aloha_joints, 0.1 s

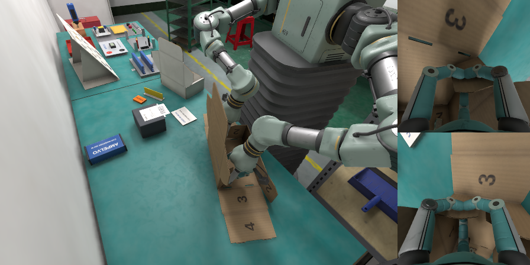R joints 78 -8 -113 98 -151 97 124, 396 109 49, 30 -4 -95, -75 61 -27, 0, tips 0 -6 132, 5 3 132, -11 5 132. L joints 80 63 -119 121 -155 61 109, 429 317 38, 34 -4 -94, 65 73 20, 1, tips 0 7 131, 5 -2 131, -11 -5 133. Torso joints 413. Base. Camera 648 645 655, -21 -66 -72, -96 27 3
[1.388, 1.096, -2.073, 2.106, -2.699, 1.069, 1.895, 0.00, 0.000, 0.007, 0.131, 0.005, -0.002, 0.131, -0.011, -0.005, 0.133, 1.361, -0.141, -1.969, 1.712, -2.634, 1.685, 2.158, 0.00, 0.000, -0.006, 0.132, 0.005, 0.003, 0.132, -0.011, 0.005, 0.132, 0.413, 0.000, 0.000, 0.000]

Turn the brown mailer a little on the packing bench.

[1.374, 1.091, -2.073, 2.093, -2.700, 1.055, 1.899, 0.01, 0.000, -0.005, 0.123, -0.010, 0.006, 0.117, 0.009, 0.005, 0.117, 1.360, -0.140, -1.968, 1.708, -2.634, 1.683, 2.155, 0.01, 0.000, 0.006, 0.123, -0.012, -0.007, 0.116, 0.006, -0.003, 0.118, 0.413, 0.000, 0.000, 0.000]
